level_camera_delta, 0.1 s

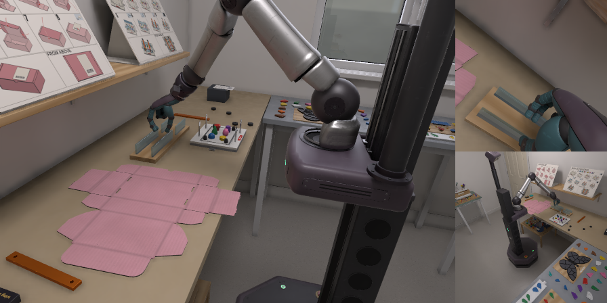R -210 422 1079, 0 100 0, -97 0 22, 30, tips 15 24 124, 24 69 125, 6 69 125, -10 40 66, -21 39 60. Base. Camera 1294, 3 42 91, 100 -7 0

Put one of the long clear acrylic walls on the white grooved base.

R501508501500500500495t500504500i500496500m500496500r500500500l500500500
